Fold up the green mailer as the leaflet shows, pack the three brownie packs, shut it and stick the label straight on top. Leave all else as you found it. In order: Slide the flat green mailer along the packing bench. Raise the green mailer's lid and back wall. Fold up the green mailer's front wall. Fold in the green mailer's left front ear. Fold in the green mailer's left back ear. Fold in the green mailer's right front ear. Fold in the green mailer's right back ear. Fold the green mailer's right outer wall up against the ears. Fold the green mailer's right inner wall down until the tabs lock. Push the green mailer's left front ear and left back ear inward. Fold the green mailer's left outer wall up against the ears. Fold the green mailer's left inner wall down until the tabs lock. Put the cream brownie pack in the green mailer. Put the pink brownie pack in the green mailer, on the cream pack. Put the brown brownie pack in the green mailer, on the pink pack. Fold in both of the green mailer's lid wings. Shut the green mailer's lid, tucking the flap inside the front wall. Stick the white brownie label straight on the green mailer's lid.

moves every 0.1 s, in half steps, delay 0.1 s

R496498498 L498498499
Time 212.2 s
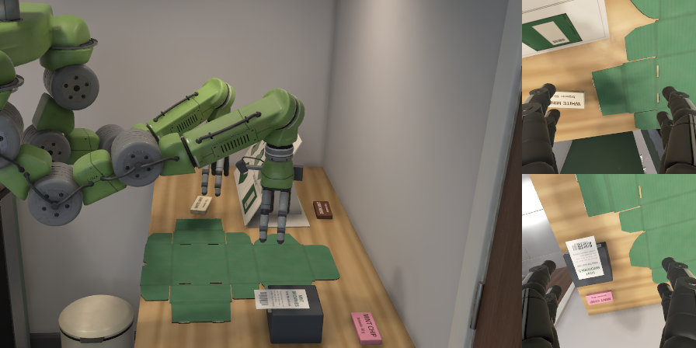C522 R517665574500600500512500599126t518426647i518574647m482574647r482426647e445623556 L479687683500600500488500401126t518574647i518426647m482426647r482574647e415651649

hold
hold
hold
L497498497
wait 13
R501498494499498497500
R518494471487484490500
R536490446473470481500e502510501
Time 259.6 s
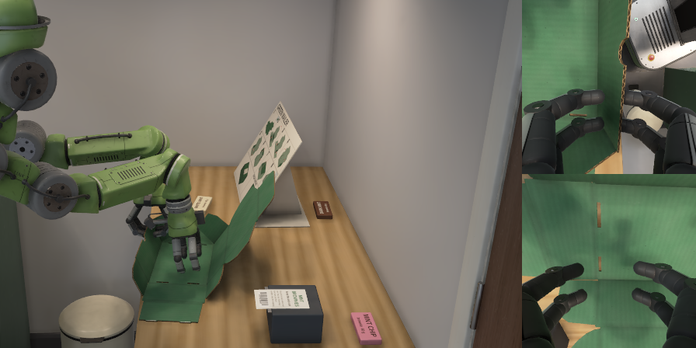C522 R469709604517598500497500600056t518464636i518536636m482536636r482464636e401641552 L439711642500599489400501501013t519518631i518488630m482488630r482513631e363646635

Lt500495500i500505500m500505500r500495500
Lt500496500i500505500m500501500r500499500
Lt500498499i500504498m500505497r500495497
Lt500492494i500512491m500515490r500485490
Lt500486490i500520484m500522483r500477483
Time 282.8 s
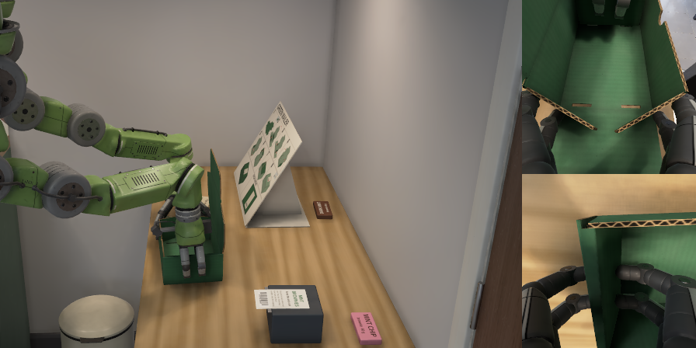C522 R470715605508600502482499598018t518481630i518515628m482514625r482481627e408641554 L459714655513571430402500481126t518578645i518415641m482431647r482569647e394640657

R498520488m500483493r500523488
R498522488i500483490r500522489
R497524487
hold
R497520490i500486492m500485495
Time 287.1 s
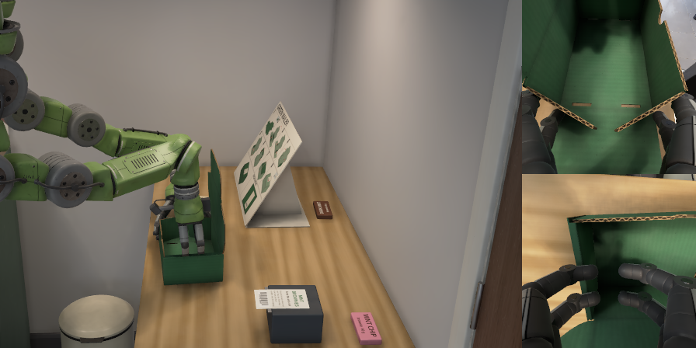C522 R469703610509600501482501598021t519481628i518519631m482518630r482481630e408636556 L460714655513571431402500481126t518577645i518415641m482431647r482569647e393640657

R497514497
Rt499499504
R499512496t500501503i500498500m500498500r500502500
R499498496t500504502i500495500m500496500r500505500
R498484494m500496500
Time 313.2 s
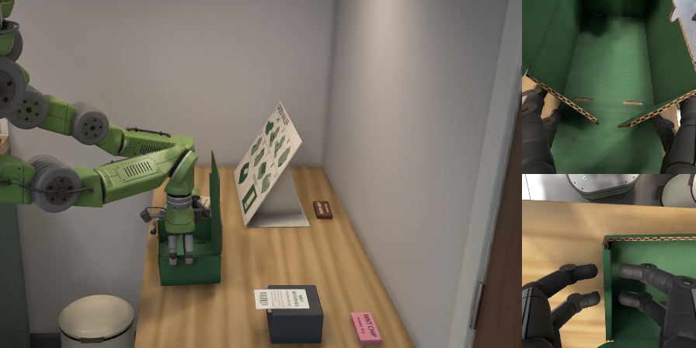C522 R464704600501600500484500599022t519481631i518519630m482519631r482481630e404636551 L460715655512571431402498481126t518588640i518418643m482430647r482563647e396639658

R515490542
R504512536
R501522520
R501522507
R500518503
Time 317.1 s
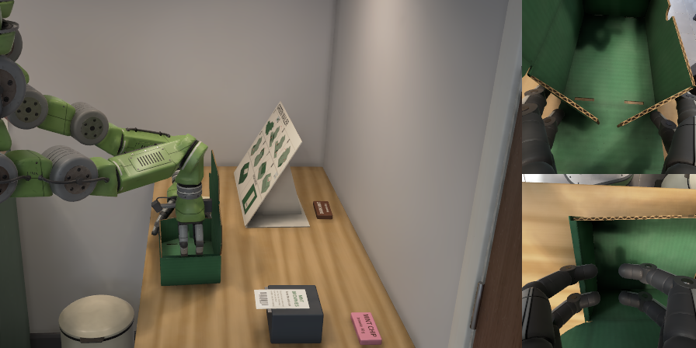C522 R468702609502600499484501599024t518479633i518519630m482519631r482481631e411634558 L461715655513571431402498481126t518585641i518422645m482432647r482565646e396639658

R484492450t500501498e471512462 Lm500498499r500495501
R472526461501500502500t500503496e471520469 Lm500496498r500491501
R468550480498500504500t500503497e480522483 Lm500495498r500489502
R474546494498500504500e489516493 Lm500495498r500487502
R482526497500500506500e496508498 Lm500496499r500487503
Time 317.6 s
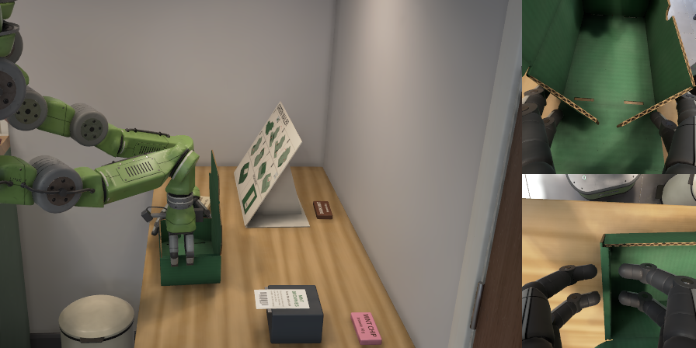C522 R462707601500600500484500599023t518480631i518519630m482519631r482481631e404637551 L461715655512571431402498481126t518585641i518421644m482431646r482564645e395640658

R486512499500500506500e499502498 Lr500488504
R487508498500500506500e500500500
R487508498500500506500e500500500
R489506499498500504500e500500500
Re500500500
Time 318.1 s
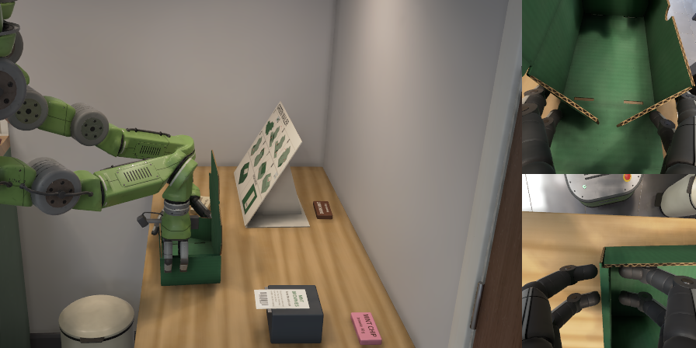C522 R459710600496600500484500599022t518480631i518519630m482519631r482481631e404638551 L461715655512571431402498481126t518585641i518421644m482429646r482564647e396640658

R497500500
hold
hold
hold
R514498501502500487500
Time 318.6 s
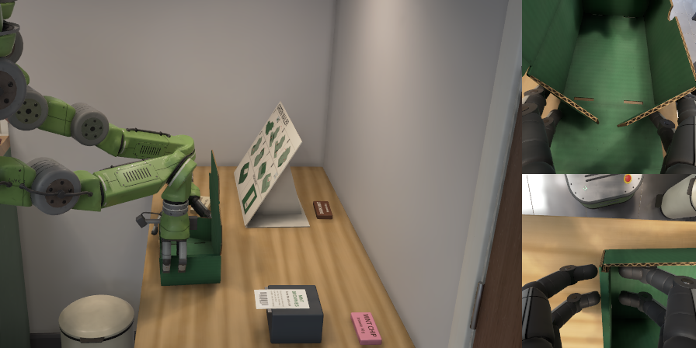C522 R458710600495600499484500599022t518480631i518519630m482519631r482481631e403638551 L460715655512571431402498481126t518586641i518421644m482429646r482564647e396640658

R527494501505500472500
R531492500509502461500
R531490500515502456500
R531490500521504448500
R530488501526506438500
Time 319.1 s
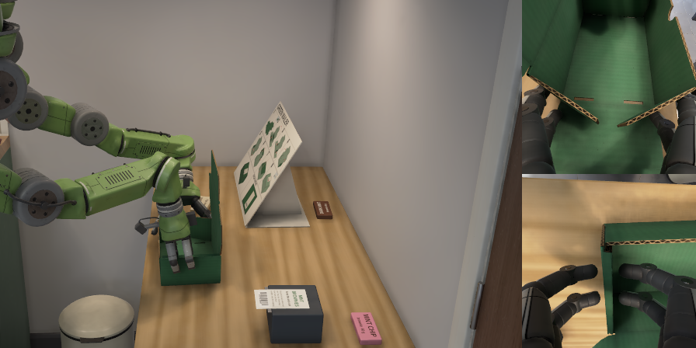C522 R466708601524597507485496599022t518480631i518519630m482519631r482481631e396641545 L460715655512571431402498481126t518586641i518421644m482429646r482564647e396640658

R528488502529506436500
R528488502528504440500
R517492501519502460500
Lt500499501m500503501r500499500
Lt500498501m500505502r500498499
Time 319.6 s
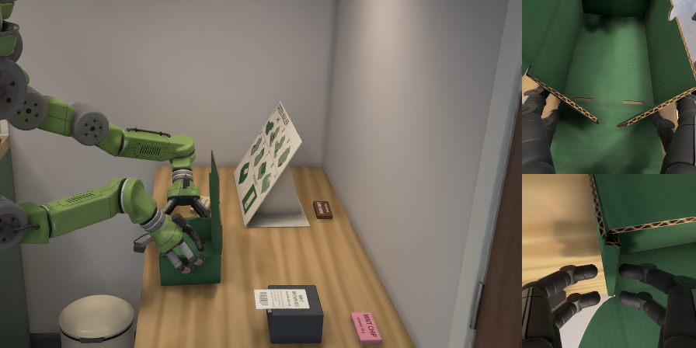C522 R473704601563574523484483597022t518480631i518519630m482519631r482481631e382648531 L460715655512571431402498481126t518586641i518421644m482429646r482564647e396640658

R500502500500500497500 Lt500497502m500506502r500497499
Lt500495502m500507503r500495500
R498500501 Lr500492501
Rt500503499i500498500m500497500r500503499 Lt500495502r500489503
Rt500505499i500495500m500495500r500505499
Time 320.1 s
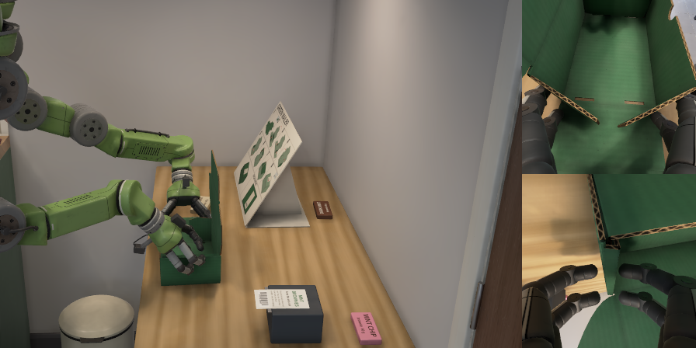C522 R473705602564573524484483597022t518481631i518519630m482519631r482481631e381649531 L461715655513571431402499480126t518584642i518422645m482431647r482565645e395640658

Rm500495500r500505500
Rt500503500i500495500m500495500r500505500
Rt500503500i500495500m500495500r500505500 Lt500503499m500500499r500496502
Rt500503500i500495500m500495500r500505500 Lt500502499m500500498r500494503
Rt500503500i500495500m500495500r500505500 Lt500498502m500499498r500492504
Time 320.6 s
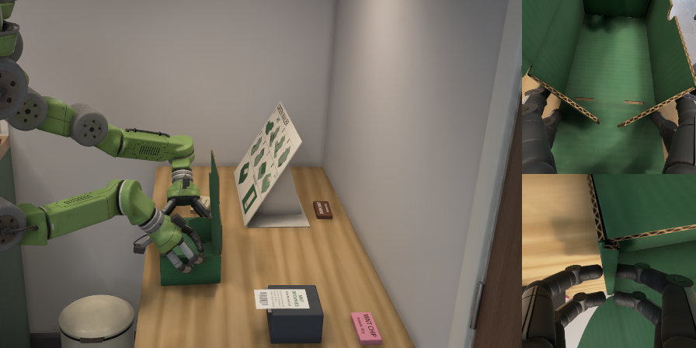C522 R473705602564573524484483597010t518486631i518513631m482511631r482489630e381649531 L461715655513571431402499480126t518585641i518422645m482431647r482565646e395640658

Rt500499500i500499500m500495500r500505500 Lt500494504m500500499
Ri500500499m500495500r500505500 Lt500491504r500489503
Rt500503498i500495497m500497498r500503498 Lt500492504m500501502r500488503
Rt500507497i500490495m500494495r500506495
Rt500509496i500486493m500491493r500509493
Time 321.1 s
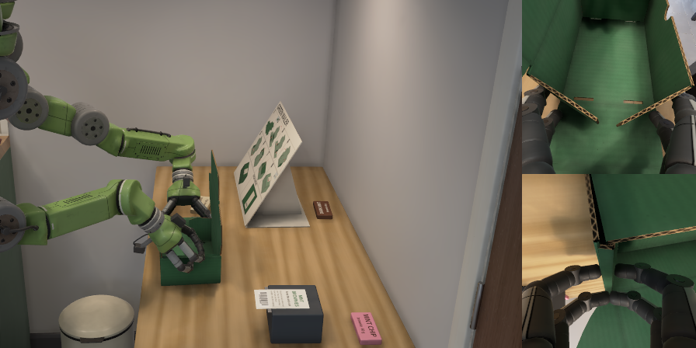C522 R473705602564573523484483597011t518486631i518513631m482507630r482494630e381649531 L460715656511571430402497481126t518581644i518421644m482429646r482563647e396640658

Lt500505497r500499499
Rt500508495i500487493m500490494r500509494 Lt500508494m500504501r500501498
Rt500508496 Lt500511492m500505501r500502497
Lt500503498m500506501r500498499
Lt500497502r500495501
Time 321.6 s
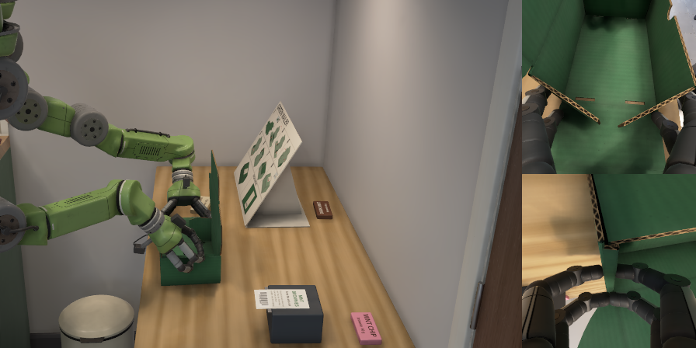C522 R473705602564573523484483597007t518488630i518510631m482506629r482494629e381649531 L461715655513571431402499480126t518591637i518422645m482431646r482566644e395640658

Lt500495504m500504501r500491503
hold
R500504500500500503500
R500508500
R500512500501500504500
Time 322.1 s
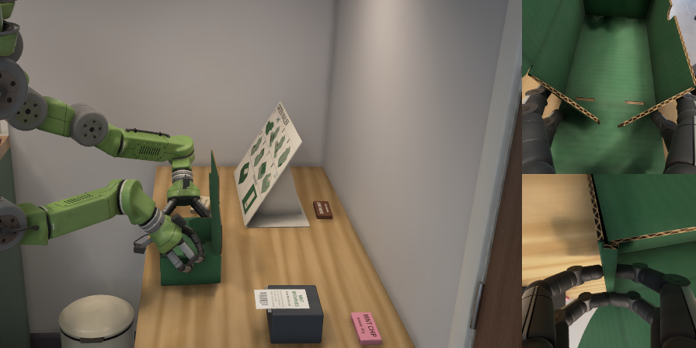C522 R473705602563574523485483597007t518488630i518510631m482506629r482494629e382648531 L461715655513571431402499480126t518586641i518422645m482431646r482565645e395640658

R500518500500498506500
R497522500500498506500
R497526500500500506500 Lt500498501m500500501r500497502
R499530498498500507500 Lt500497501m500499501r500495503
R497534497498500507500 Lt500496502r500494504
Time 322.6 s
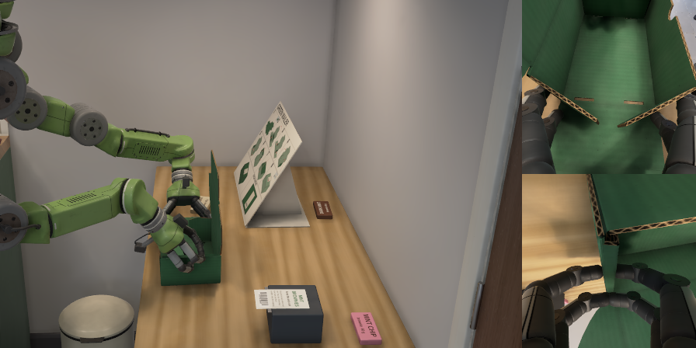C522 R473705602561576524484482597007t518487630i518510630m482506628r482495628e382648532 L460715655513571431402499481126t518585641i518421644m482431646r482564646e396640658

R497534497 Lm500500501r500493504
Lm500501501r500492504
Lt501497502r500492502
hold
Lt500502499i500497499m500501499r500502498
Lt500504497i500496498m500499498r500505496
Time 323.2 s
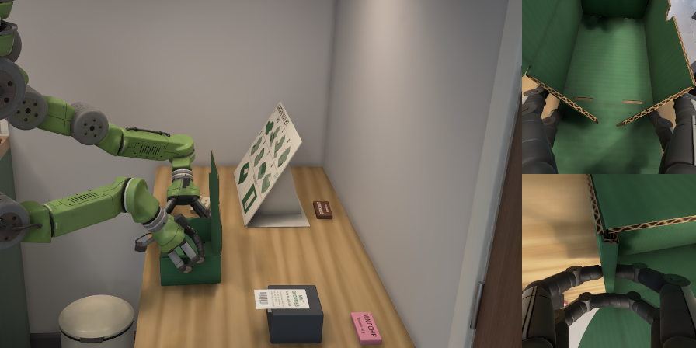C522 R473705602560576524484482597007t518487630i518510630m482506627r482495628e383648533 L460715656512571431402498481126t518583643i518420644m482430647r482562648e396640658

Lt499506496i500496498m500498497r500506496
Lm500500498r500504497
Lt499498501i500501500m500502500r500503499
Lt500498502i500505502m500503503r500501502
hold
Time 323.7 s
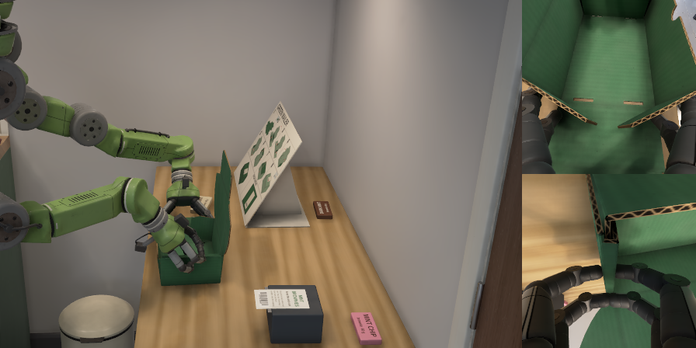C522 R473705602560576524484482597007t518487630i518510630m482506627r482495628e383648533 L460715655513571431402499481126t517588639i518415641m482430644r482564644e396640658

hold
Lt501496502i500503502m500501500r500498502
Lt501492503i500504503r500497502
Lt502490503i500506504m500502500r500495503
Lt502491502i500508504r500494503
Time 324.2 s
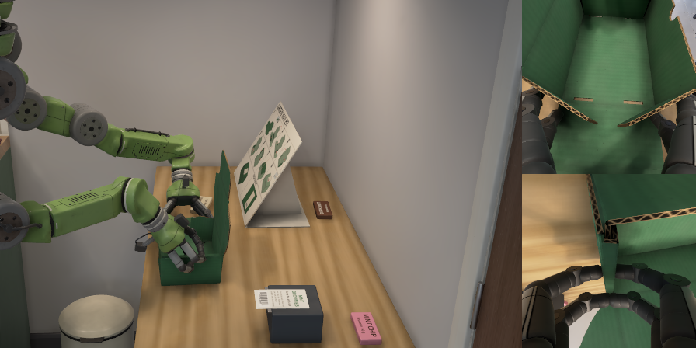C522 R473705602560576524484482597007t518487630i518510630m482506627r482495628e383648533 L460715655513571431402499481126t518585642i518416642m482430646r482564646e396640658

Lt501496502i500510505m500503501
Lt500502500i500508503r500493502
hold
Lt499506498i500499499m500500501r500499499
R496526498500500500500 Lt498505498i500497498
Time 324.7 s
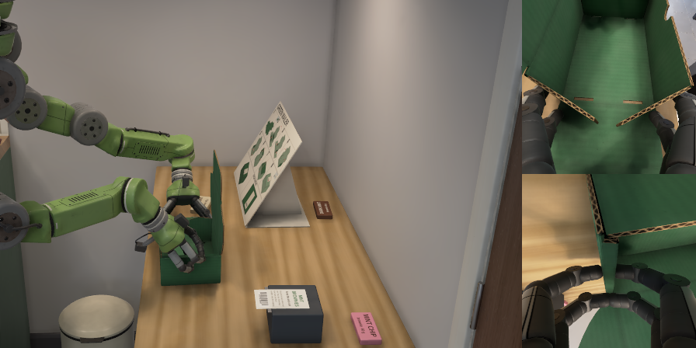C522 R473705602560576524484482597007t518487630i518510630m482506627r482495628e383648533 L460715656512571431402498481126t519582643i518420644m482431646r482563647e396640658

R496516498500502497500 Lt497501500i500497498r500499498
R497506497500502494500 Lt497495503m500502500r500498499
R497498497501502492500 Lt499491505i500501501r500496501
R497496500 Lt501490505i500504503m500502500r500494503
hold
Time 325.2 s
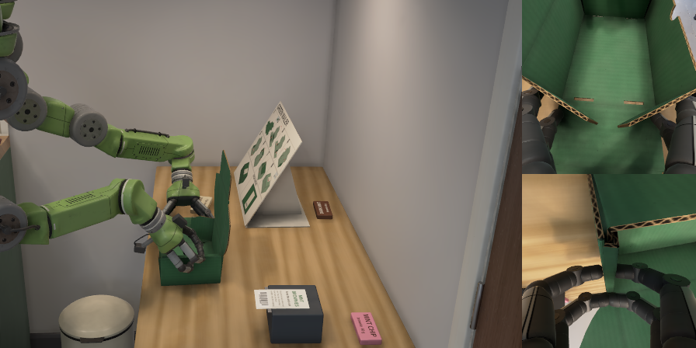C522 R473705602563574523484483597007t518488631i518510631m482505628r482494629e382648531 L460715655513571431402499480126t515585642i518416641m482431646r482564644e395640658

R500498500
Lt502504498i500503501m500500501r500498501
Lt503507496i500505502r500497502
Lt504509495i500506503r500495503
Lt503505496i500508503m500499500r500492503
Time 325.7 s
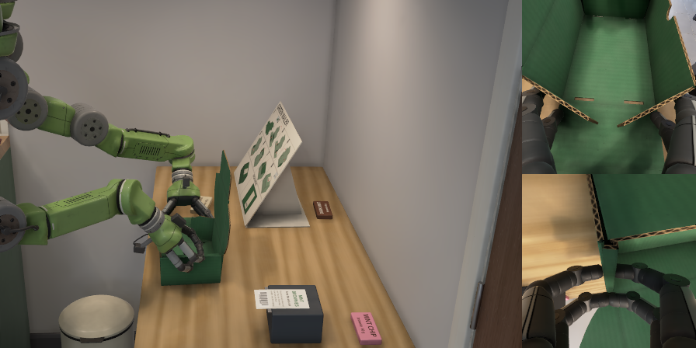C522 R473705602564573523484483597007t518488631i518510631m482505628r482494629e381648531 L461715655513571431402499481126t518586642i518418643m482431647r482565646e395640658

Lt500498501i500509504m500498499r500490503
Lt498495503i500509504m500497499r500487503
Lm500496498r500486503
hold
hold
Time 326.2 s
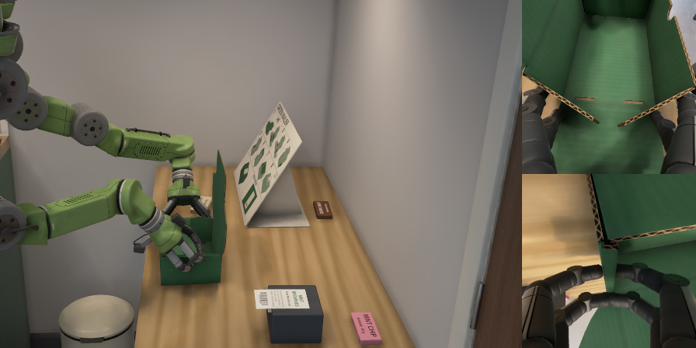C522 R473705602564573523484483597007t518488631i518510631m482505628r482494629e381648531 L461715656512571431402498481126t519586641i518420644m482431647r482565647e395640658

Li500499500m500501500r500498500
Lm500501501r500496499
Lm500502501
Lt499499500m500503502r500494500
Li500502500r500491502
Lt499498500i500504501m500504502r500489503
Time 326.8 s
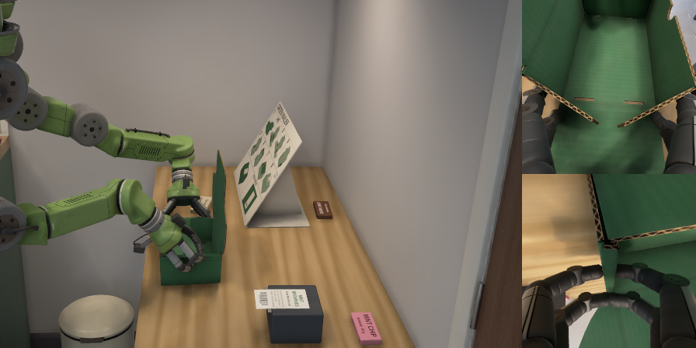C522 R473705602564573523484483597007t518488631i518510631m482505628r482494629e381648531 L461715655513571431402499480126t518585641i518418643m482430646r482565645e395640658

Lt500499500i500505502m500505502r500492504
Lt500501500i500507503r500494504
Li500508504m500505501r500494504
Lt501501501r500491504
Lt502498502m500502499r500488503
